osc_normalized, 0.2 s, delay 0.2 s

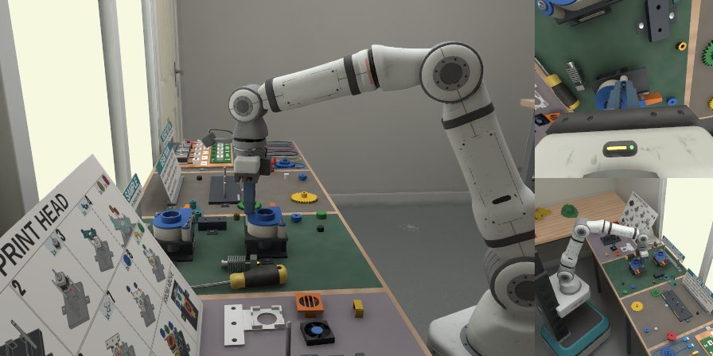R 445 -372 887, 0 0 -100, -53 -85 0, 8. Camera 813 446 1244, -43 -85 -31, -90 44 1

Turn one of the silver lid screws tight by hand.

[0.000, 0.000, 0.000, 0.009, -0.005, 0.440, 0.58]
